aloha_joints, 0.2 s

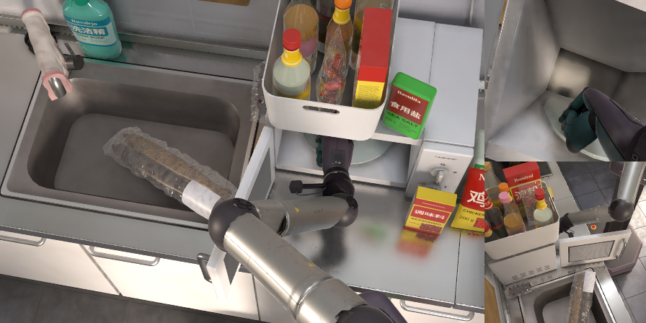R joints -6 112 -45 82 31 -60 66, 559 -303 806, 63 -15 -76, 53 -64 56, 0, tips 21 44 80, 18 46 124, 6 44 74, -10 40 66, -22 39 60. Torso joints 861. Camera -64 231 2476, 37 -19 -91, -56 -83 -6
[-0.113, 1.961, -0.777, 1.435, 0.546, -1.053, 1.159, 0.00, 0.021, 0.044, 0.080, 0.018, 0.046, 0.124, 0.006, 0.044, 0.074, -0.010, 0.040, 0.066, -0.022, 0.039, 0.060, 0.861]

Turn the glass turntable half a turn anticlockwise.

[-0.106, 1.976, -0.772, 1.412, 0.556, -1.051, 1.147, 0.00, 0.021, 0.044, 0.080, 0.017, 0.047, 0.125, 0.006, 0.044, 0.074, -0.010, 0.040, 0.066, -0.022, 0.039, 0.061, 0.861]
